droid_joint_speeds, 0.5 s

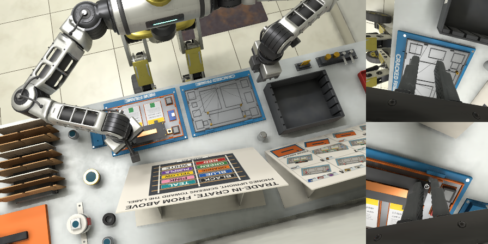R joints 78 50 -72 113 -93 102 -148, 402 -204 24, -1 -1 -100, 48 -88 0, 13. L joints 123 70 -102 130 -69 97 -30, 310 255 111, 0 0 -100, 100 -1 0, 25. Torso joints 233. Base. Camera 668 -67 989, -29 5 -96, 25 97 -2

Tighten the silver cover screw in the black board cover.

[0.00, 0.00, 0.00, 0.00, 0.00, 0.00, -0.02, 0.90, 0.00, 0.00, 0.00, 0.00, 0.00, 0.00, 0.00, 0.77, 0.000, 0.000, 0.000, 0.000]
